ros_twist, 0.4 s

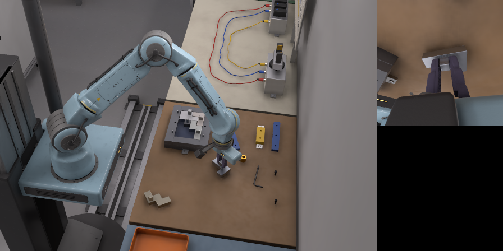R 569 96 884, 0 0 -100, 78 -62 0, 14. Base. Camera 611 -1035 2163, -10 71 -70, 99 16 2

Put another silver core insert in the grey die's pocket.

twist: {linear: {x: -0.066, y: 0.045, z: 0.148}, angular: {x: 0.01, y: 0.00, z: -1.15}}
gripper: {position: 0.000}
cmd_vel: {linear: {x: 0.000, y: 0.000}, angular: {z: 0.000}}
